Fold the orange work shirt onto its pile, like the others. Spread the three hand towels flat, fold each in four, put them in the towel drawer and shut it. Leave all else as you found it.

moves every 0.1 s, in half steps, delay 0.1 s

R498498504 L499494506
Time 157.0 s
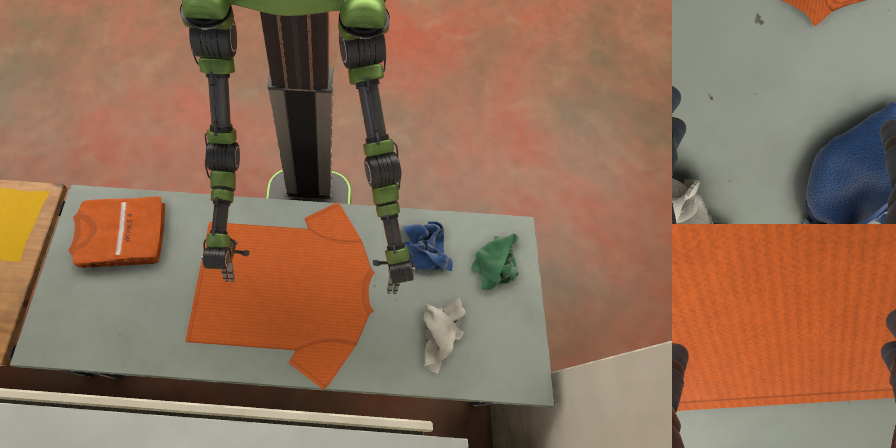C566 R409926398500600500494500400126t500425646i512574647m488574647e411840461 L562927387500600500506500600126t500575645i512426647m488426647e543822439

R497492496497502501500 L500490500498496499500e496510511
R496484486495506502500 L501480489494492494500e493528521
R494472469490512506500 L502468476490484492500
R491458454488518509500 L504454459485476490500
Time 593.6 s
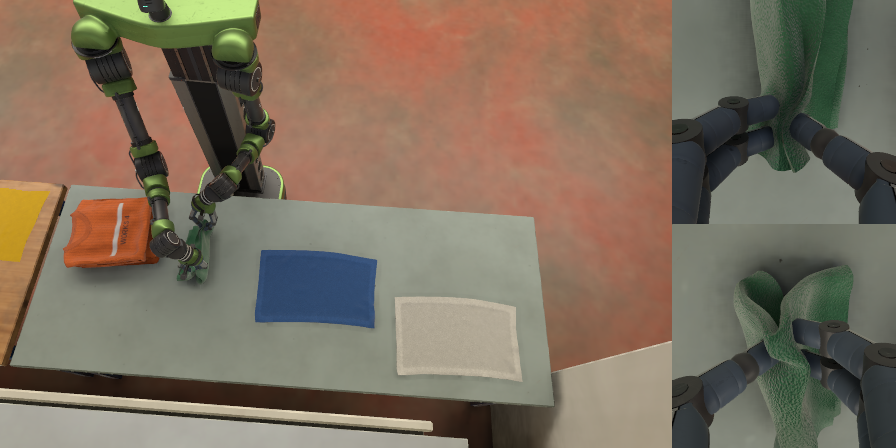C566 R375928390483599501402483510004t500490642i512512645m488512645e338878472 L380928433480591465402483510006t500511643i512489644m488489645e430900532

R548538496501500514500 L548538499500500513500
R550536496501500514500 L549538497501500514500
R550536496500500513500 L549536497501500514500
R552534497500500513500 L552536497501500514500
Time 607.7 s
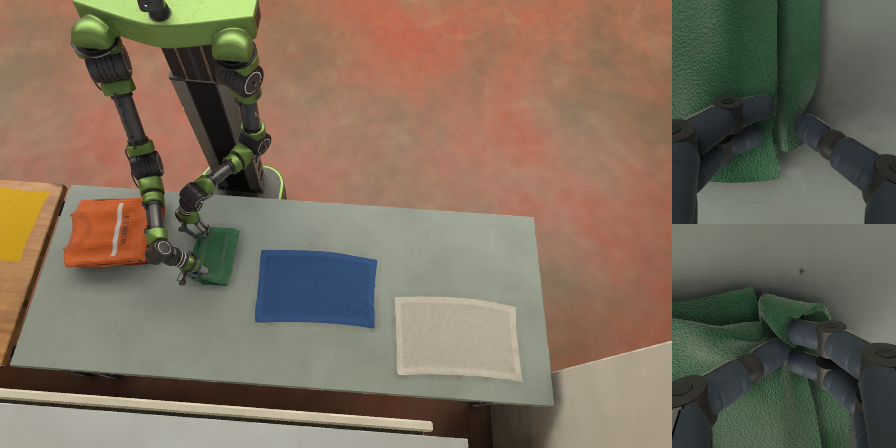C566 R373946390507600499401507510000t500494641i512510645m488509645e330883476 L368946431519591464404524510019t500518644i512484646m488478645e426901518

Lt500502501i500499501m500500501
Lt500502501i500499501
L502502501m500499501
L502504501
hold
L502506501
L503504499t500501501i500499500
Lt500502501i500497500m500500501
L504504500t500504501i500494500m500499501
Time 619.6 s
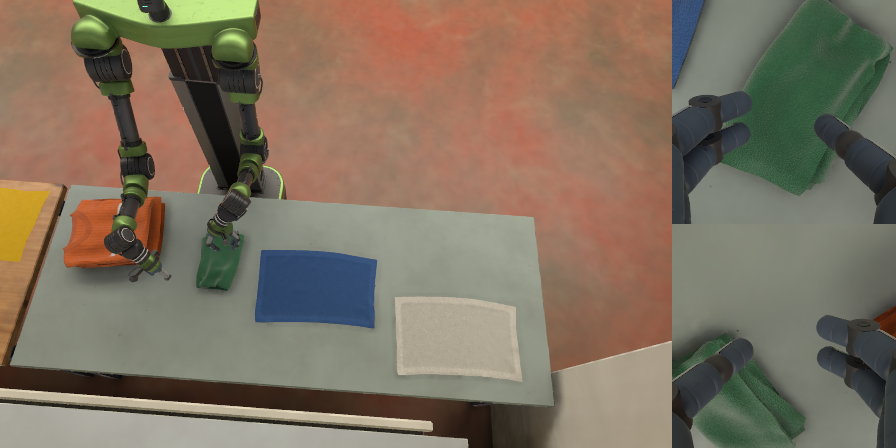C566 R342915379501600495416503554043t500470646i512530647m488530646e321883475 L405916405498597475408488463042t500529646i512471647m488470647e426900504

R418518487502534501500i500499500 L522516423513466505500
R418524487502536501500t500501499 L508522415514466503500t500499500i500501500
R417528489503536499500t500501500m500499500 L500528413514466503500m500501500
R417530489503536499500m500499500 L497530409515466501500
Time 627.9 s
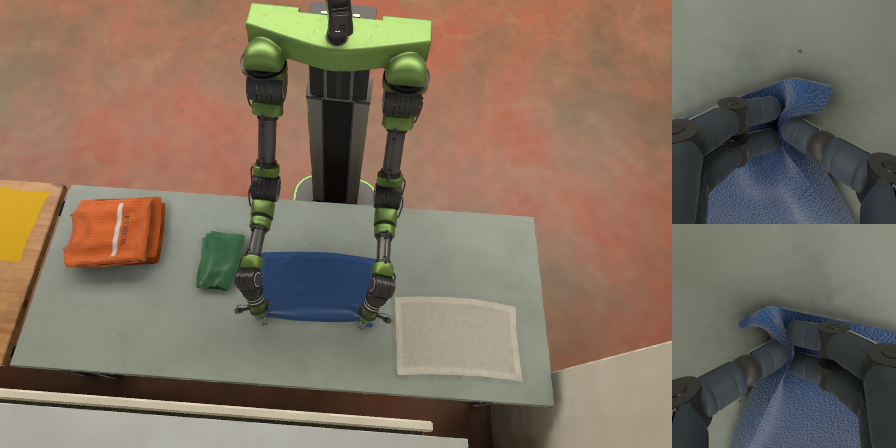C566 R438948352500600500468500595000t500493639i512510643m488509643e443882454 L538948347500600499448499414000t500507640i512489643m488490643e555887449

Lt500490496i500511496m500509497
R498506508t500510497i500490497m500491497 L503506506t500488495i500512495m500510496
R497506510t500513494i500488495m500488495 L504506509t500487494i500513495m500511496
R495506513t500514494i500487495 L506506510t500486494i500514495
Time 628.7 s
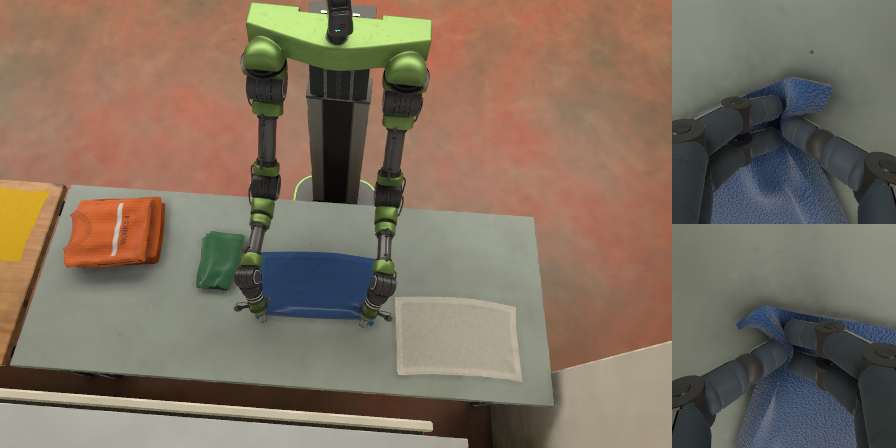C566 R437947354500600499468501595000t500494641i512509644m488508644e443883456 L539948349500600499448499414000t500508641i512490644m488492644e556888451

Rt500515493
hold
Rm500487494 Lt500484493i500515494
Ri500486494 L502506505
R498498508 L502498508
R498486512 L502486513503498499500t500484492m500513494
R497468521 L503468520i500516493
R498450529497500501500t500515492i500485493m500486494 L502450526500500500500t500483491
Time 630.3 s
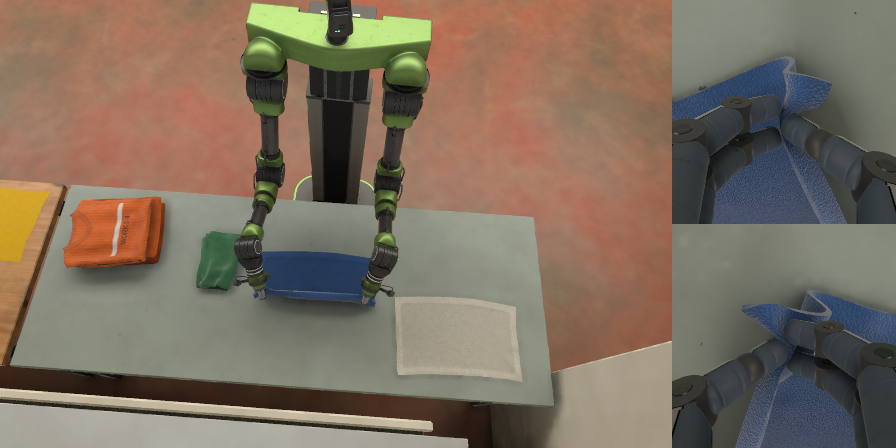C566 R437929372498599488467511594000t500494641i512508644m488508644e445895479 L539929367499599488449489415000t500507641i512490645m488492644e557897472

R501488569486500501500 L502490567486500501500
R500500571483500502500 L502500567484500500500
R498510570481500501500 L502510567483500502500
R499516568481500501500i500484493m500485493 L502516567481502501500
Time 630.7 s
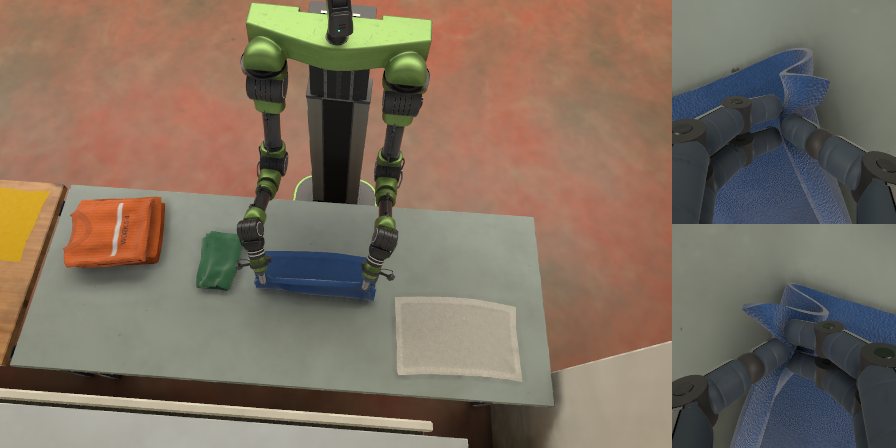C566 R437928384498598478467520592000t500494641i512509645m488508644e447900495 L539928378498598478449480416000t500507641i512490645m488492644e559900488

R498518558483500502500 L502518556483500502500
R500516546487500502500 L501516544488500500500
R499510527 L502510526493500501500
hold
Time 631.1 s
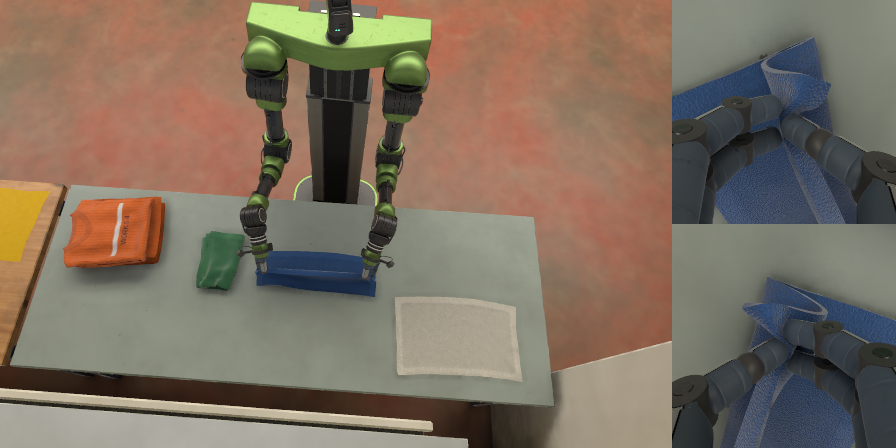C566 R438931393497595470467527590000t500494641i512508645m488508644e449901508 L540931387497596471449473418000t500507641i512490645m488492644e560901501

Rt500517491
hold
hold
hold
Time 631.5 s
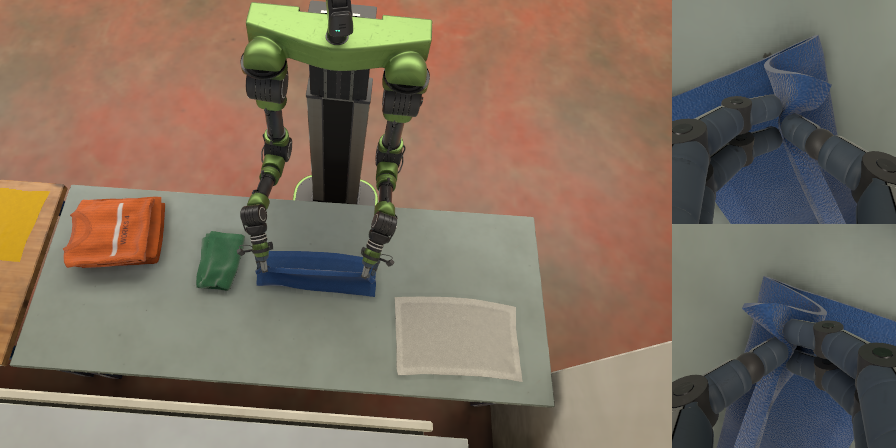C566 R437931393497595470467527590000t500494642i512508645m488508644e450901509 L540931387497595470449473418000t500507641i512490645m488492644e560901502

hold
hold
hold
R500506509496500500500 L501506507497500501500
R499512518493500501500 L503512515493500501500
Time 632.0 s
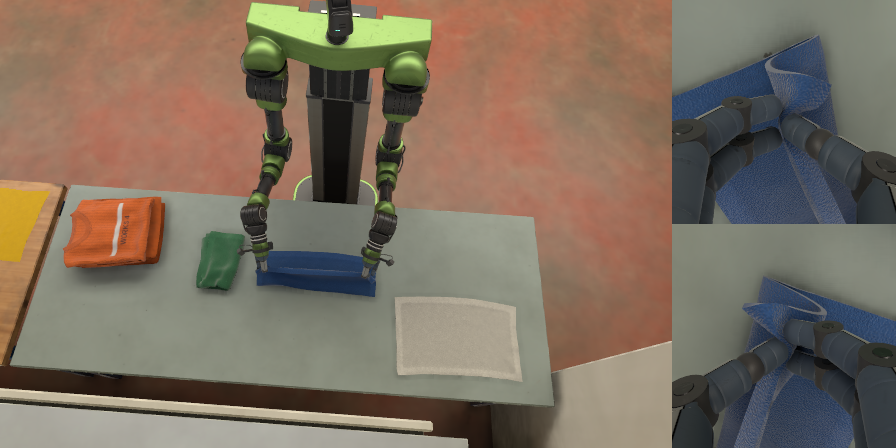C566 R438932393497595469467528590000t500494642i512508645m488508644e450901509 L540931387497595470449472418000t500507641i512490645m488492644e560901503

R501522532487500502500 L504522530488500500500
R500526541483500502500 L507528538484500500500
R502532547481500501500 L507534542483500502500
R502534547481500501500 L507534542482500504500
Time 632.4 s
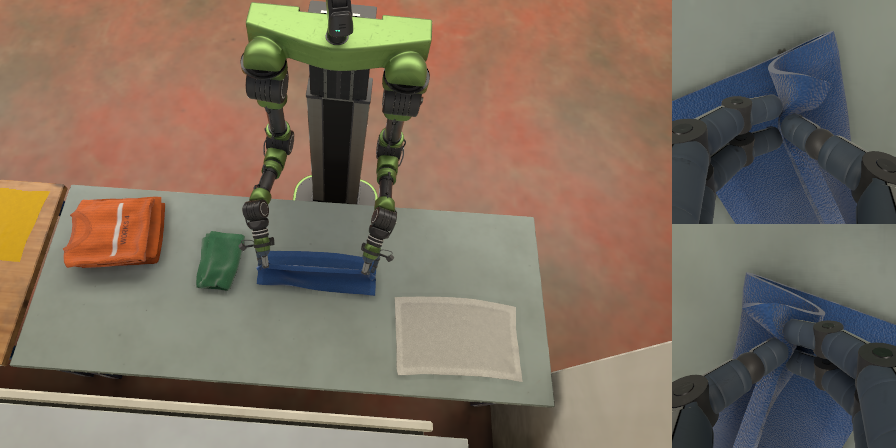C566 R438936399496592461467535587000t500494642i512508645m488508644e452900520 L540936393496592462449465421000t500504640i512496643m488493644e561899513

R501530539485500503500 L506530535485500503500i500511495
R502524530487500502500 L505524528488500500500t500486493m500514494
R499514518 L505514516491500500500
Lt500485492
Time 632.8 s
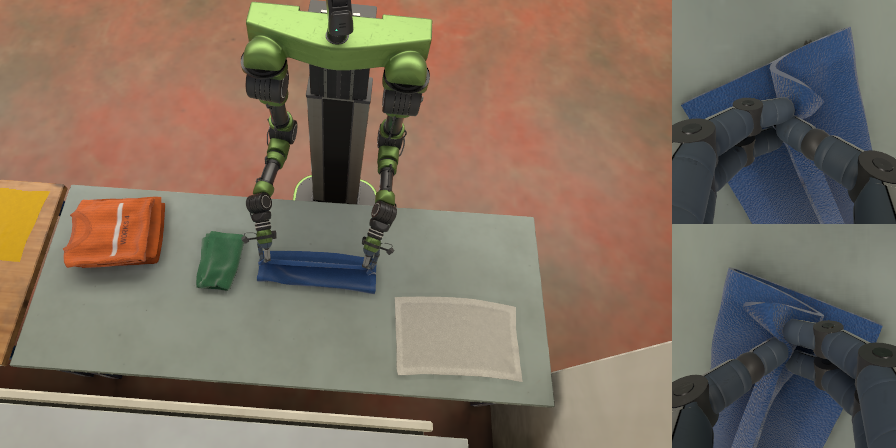C566 R438940405495589454466542584000t500494642i512508645m488508644e454899529 L541940398495589455450459424000t500504641i512497643m488493644e562898522

Li500510495m500515493
L500502500500500500500t500485492
hold
Li500511495
hold
R499498502t500510495i500491495m500492496 L503498499t500493497i500504498m500509496
R500496500t500498501i500500499m500501500 L501496498t500504501i500495501m500500499
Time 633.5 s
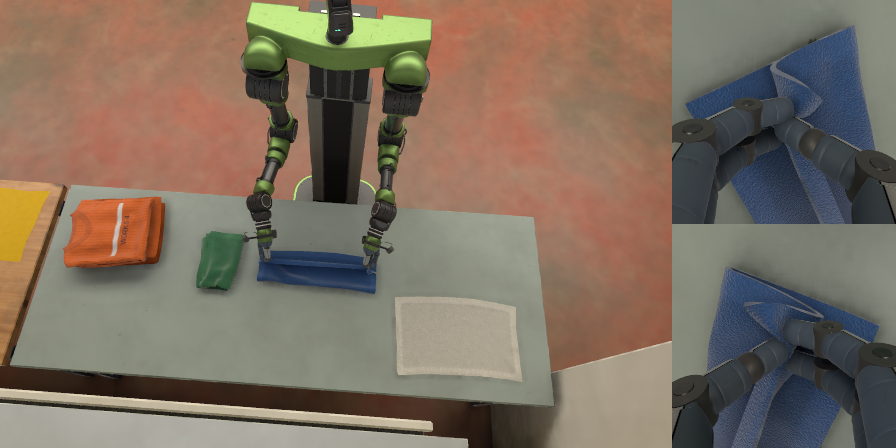C566 R438940405495589454466542584000t500494642i512508645m488508644e454899530 L541940398495589454450458424000t500503641i512497643m488493645e562897523

R499494497507500499500t500481504i500516502m500516502 L500492496507500499500t500520504i500482503m500485501
R498490492516500500500t500487504i500509502m500509502 L499490493517500498500t500513505i500489504m500492502
R498488487524500497500t500480503i500516502m500516502 L500488488524500497500t500518504i500484503m500485502
R498488483529500497500t500495501i500505501m500505501 L500488484531500497500t500506502i500493501m500495501
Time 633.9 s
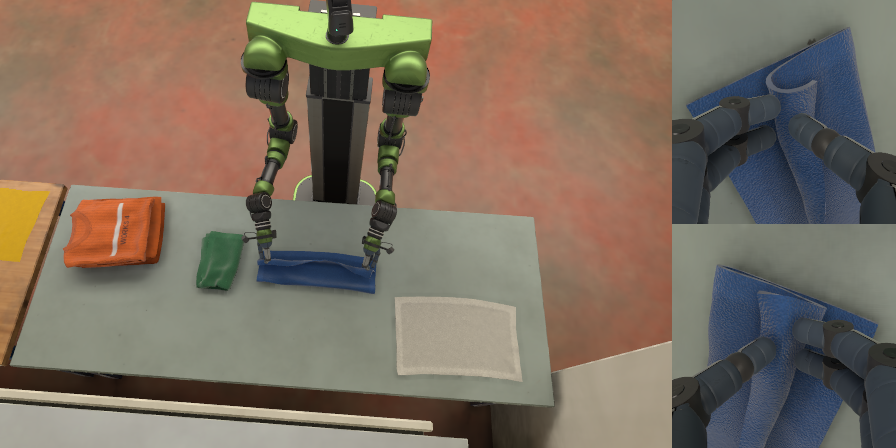C566 R438939404495591459466537586020t500481645i512518646m488518646e453900525 L541939397496591459449463422015t500517645i512485646m488484646e562899518

R499490481534500496500t500490500i500511500m500511500 L499490481534500496500t500512500i500487500m500488500
R497492480539500496500t500486500i500515500m500516500 L498490478538500498500t500517500i500482500m500483500
R497494480539500496500t500478500i500522500m500522500 L497494480539500496500t500524500i500476500m500476500
R498498483538500498500 L498498483537500495500
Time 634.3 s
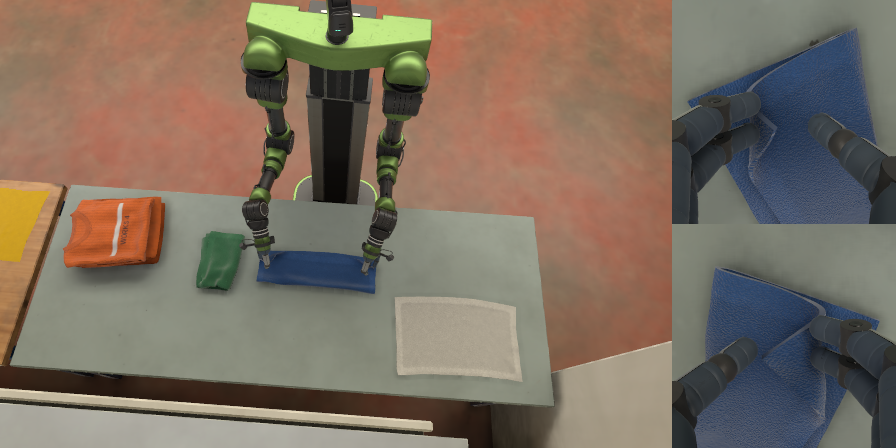C566 R438938401498598479467519592046t500468646i512531647m488531647e450901511 L541938394498598480449481416045t500532646i512470647m488470647e560901503

R499500490526500498500 L499500490526500498500
hold
hold
hold
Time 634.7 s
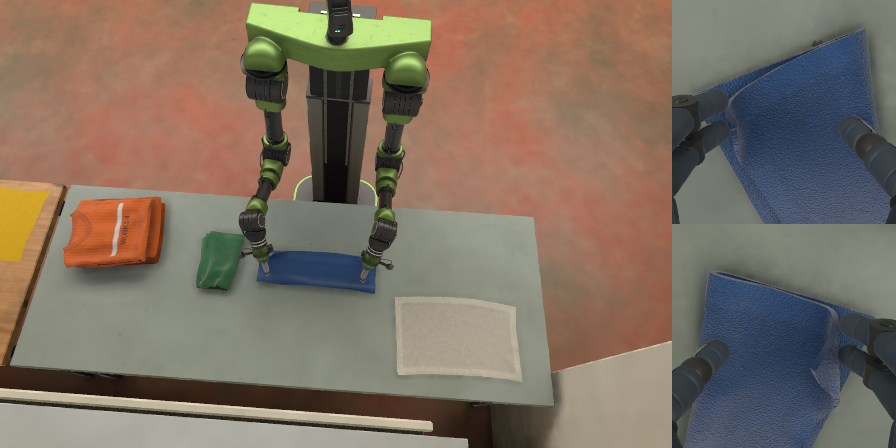C566 R438938399499600494467506594074t500453646i512545647m488545647e449901503 L541938393499600494449495414074t500546646i512455647m488455647e559901495

hold
hold
hold
L501500498
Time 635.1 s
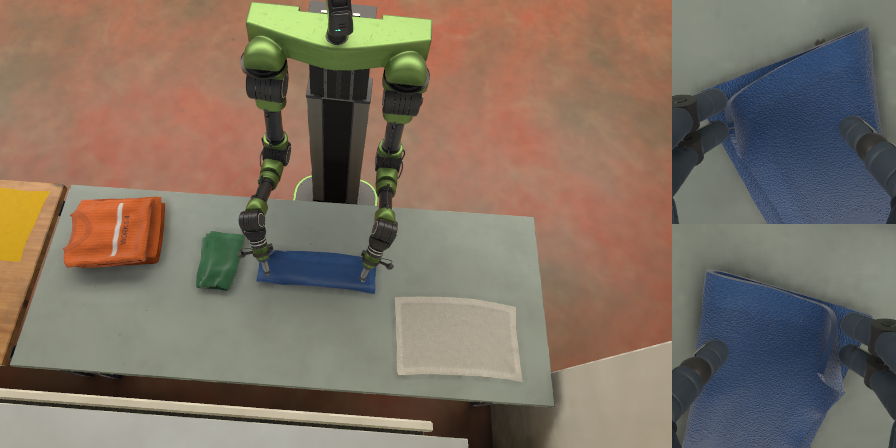C566 R438938400499600494467506594075t500453646i512545647m488545647e448901503 L541938393499600494449494414075t500547646i512455647m488455647e559901495

R502500501
hold
hold
hold
R501502507 L502504508501500498500
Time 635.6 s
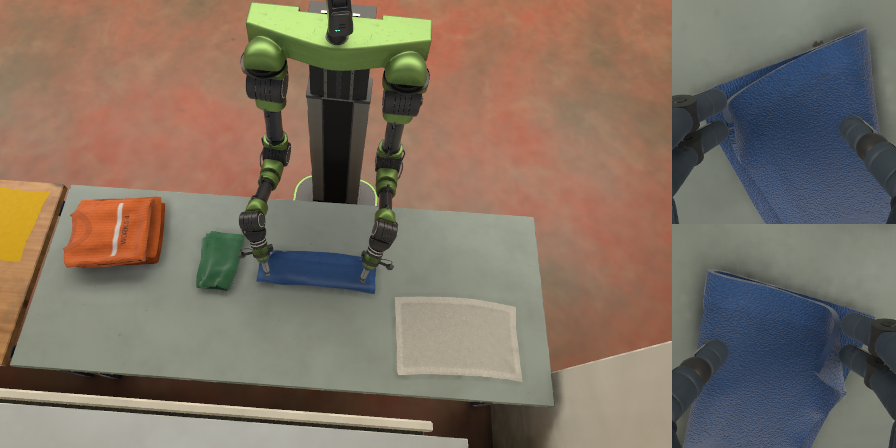C566 R438938400499600493467506594075t500453646i512545647m488545647e449901503 L541938392499600494449494414075t500547646i512455647m488455647e559901495

R499508515503500499500 L506508515503500499500
R496514525505500498500 L509514525505500498500
R493520533507500499500 L512520532507500499500
R492522539507500499500 L514524537507500499500
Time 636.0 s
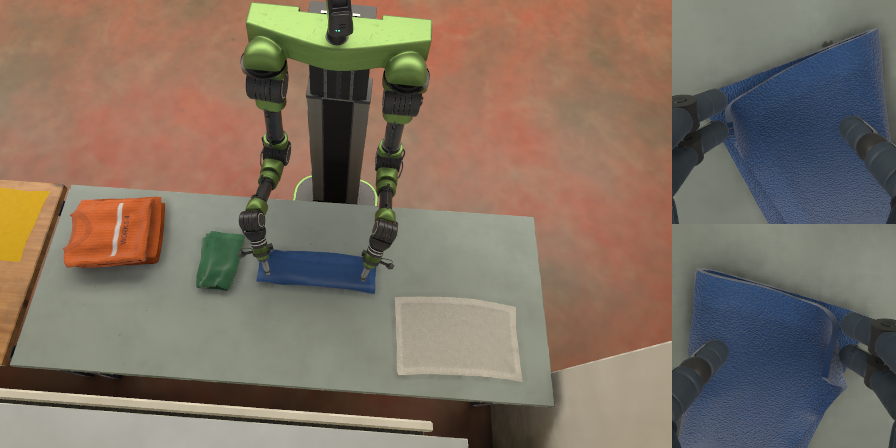C566 R437940402500600496467504594075t500453646i512545647m488545647e449901505 L542940395500600496449496414075t500547646i512455647m488455647e560901497

R494522540507500499500 L516524538507500499500
R495518543507500499500 L515518540507500499500
R497514544507500499500 L514514542507500499500
R496508545507500499500 L512508545507500499500
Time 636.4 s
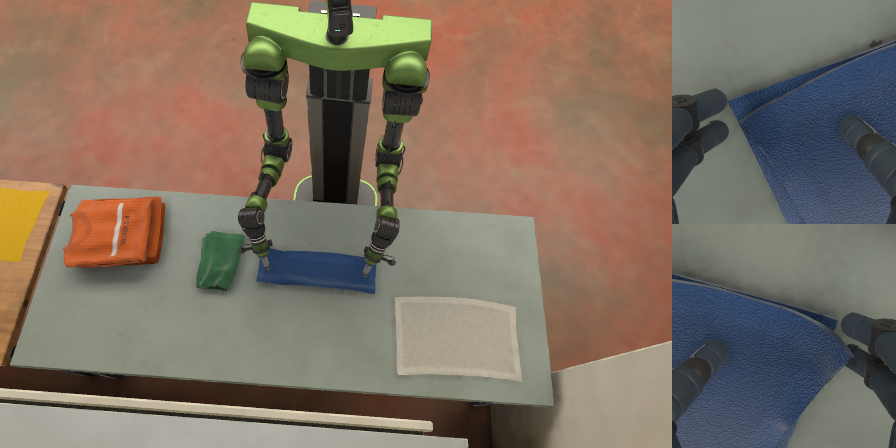C566 R436944410500600500467500594075t500453646i512545647m488545647e450901510 L544944402500600501449501414075t500547646i512455647m488455647e560901503

R497504546 L512504545
R499502547504500500500 L512500545504500500500
R499500547 L512500545503500499500
R499500547 L512500545
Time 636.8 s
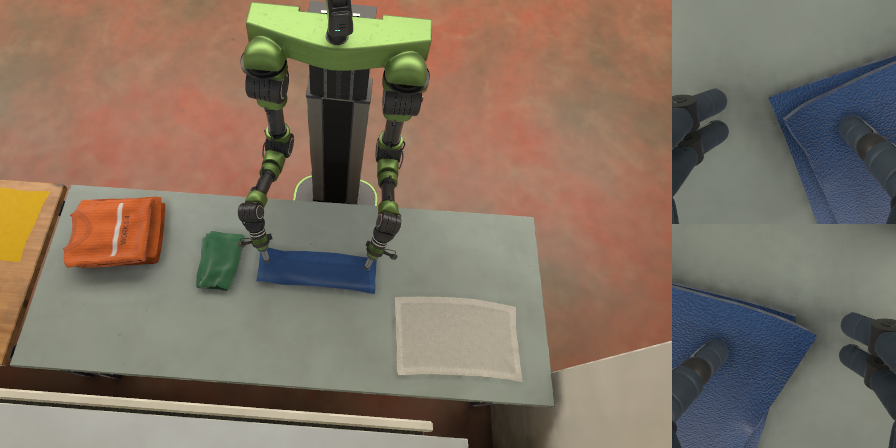C566 R436945418500600503467497594075t500453646i512545647m488545647e451901516 L547945410500600504449503414075t500547646i512455647m488455647e560900509

R499498547 L511500547
R499494547 L510492544
R501486544 L509484542498500499500
R499476538497500501500 L507476538497500501500
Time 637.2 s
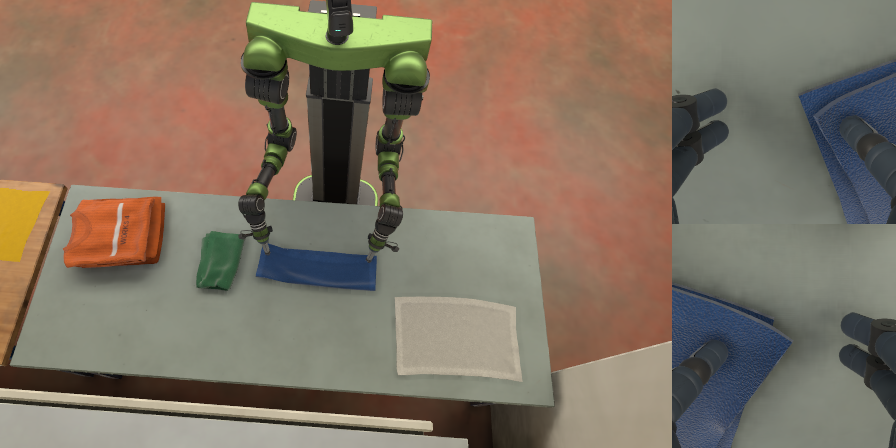C566 R436944426500600504467497594075t500453646i512545647m488545647e454900524 L548944418501600504449504414075t500547646i512455647m488455647e560899517

R501470532496500500500 L505470532496500500500
R500470525496500500500 L504470525496500500500
R499476518497500501500 L504476518
R500486509 L503486511
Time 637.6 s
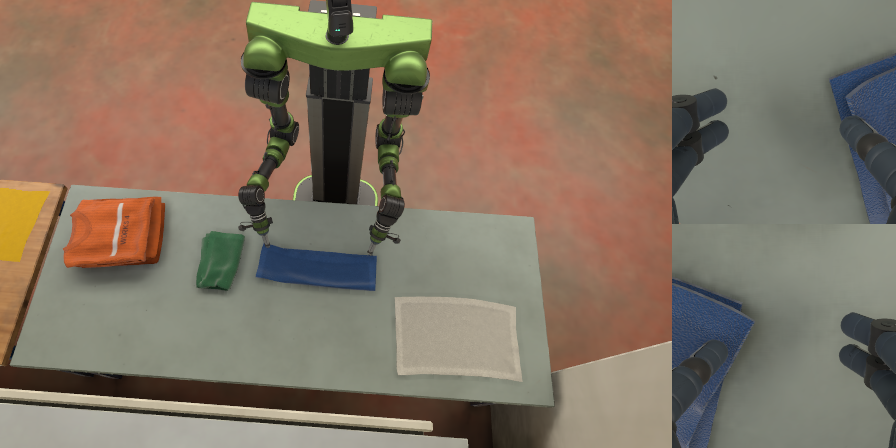C566 R436940431500600501467499594075t500453646i512545647m488545647e456899528 L549939423501600501449501414075t500547646i512455647m488455647e560897522

R500494504
L501498503
hold
hold
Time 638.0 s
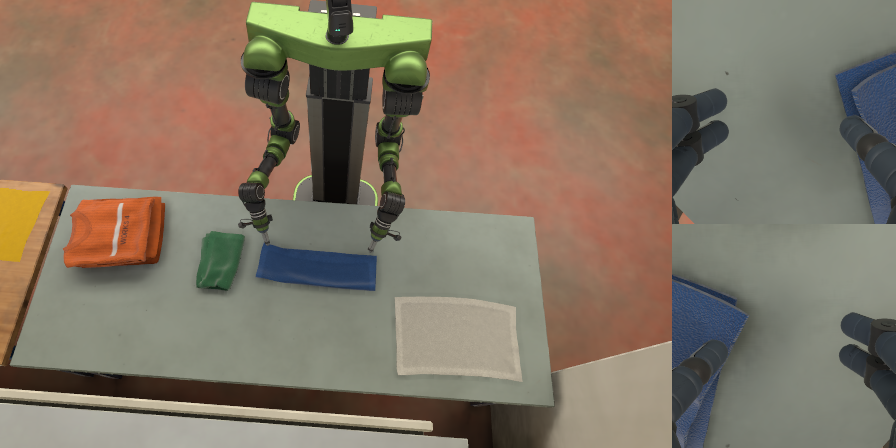C566 R436939432500600501467499594075t500453646i512545647m488545647e456899529 L550938424501600501449501414075t500547646i512455647m488455647e560897523

hold
hold
R501498503
L501498503
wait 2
L499500502
hold
R499498502498500499500 L497498501m500501500
R489488499496498500500t500504500i500497500m500497500 L484492496497506501500t500499500m500500499
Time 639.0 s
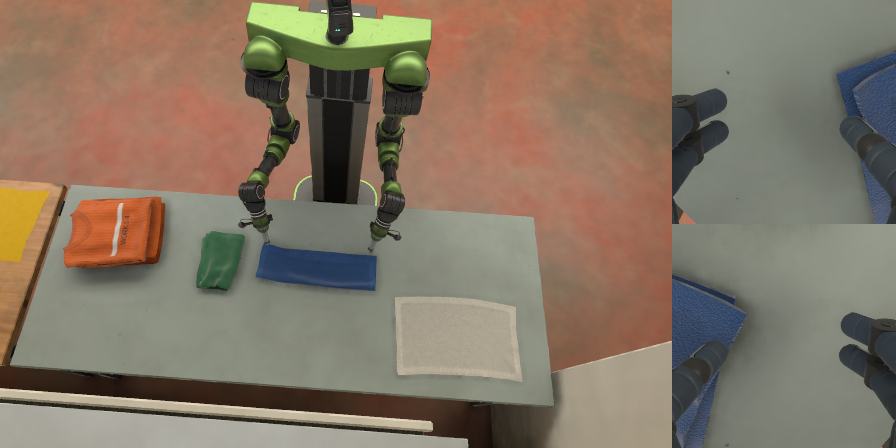C566 R436938432500600501467499594075t500453646i512545647m488545647e456899529 L550938424501600501449501414075t500547646i512455647m488455647e560897523

R480474496493496501500t500503500 L467484489497514501500t500501500m500501500
R464456492492494502500t500505500i500496500m500496500 L444474478496522500500t500496500i500503500m500503500
R451440489489492503500t500513498i500490499m500490499 L425466470494530499500t500498500i500502500m500501501
R443432487487490502500t500501500i500499500m500499500 L414460466493534501500t500495500i500504500m500505500
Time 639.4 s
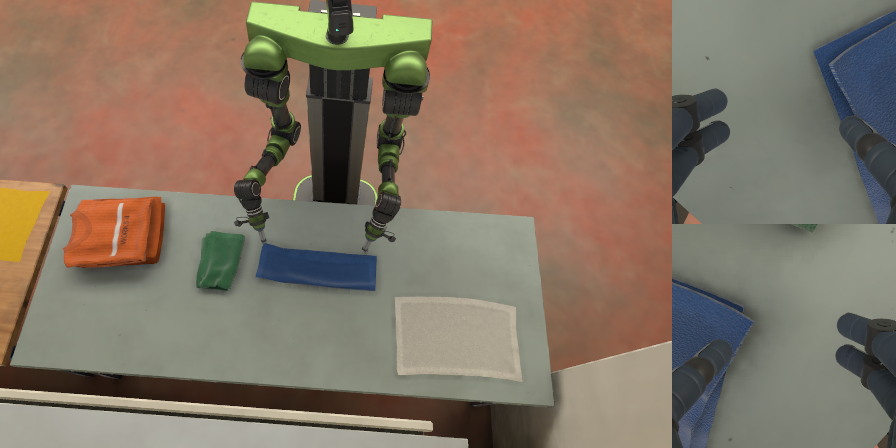C566 R430932431499600496464504593065t500459646i512541647m488541647e457899526 L541934421501600499439500421071t500545646i512456647m488457647e562898518

R441430486486490501500t500510499i500492499m500492499 L410460465493536501500t500499500i500501500m500501500
R441432486486490501500t500500501i500499500m500499500 L408462468493536501500t500496500i500503500m500504500
R443434487485490503500t500503500i500496500m500497500 L405466469493536501500t500500499i500501500m500501500
R447442489489492503500t500504500i500497500m500497500 L402474474495536502500m500499500
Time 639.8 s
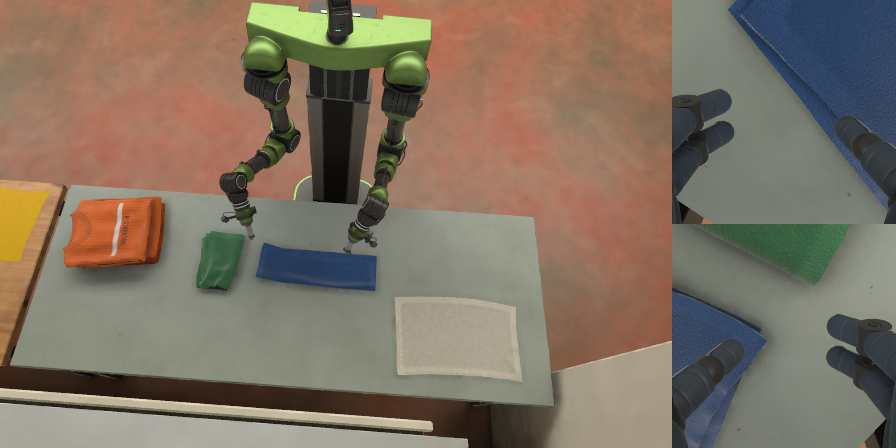C566 R420920428499599486458512590055t500464645i512536646m488536646e455900518 L525927414501600494423497437066t500542646i512459647m488460647e562900506

R452450492492492502500t500501500i500500501m500500501 L401482478497534501500t500501500m500499500
R457460495495494502500t500504500i500497500m500497500 L399494484498530499500
R462468498495494502500t500500501i500499500m500499500 L397504489498528499500t500499500i500501500m500501500
R464472499496494503500t500499500m500498500 L396510494500528500500
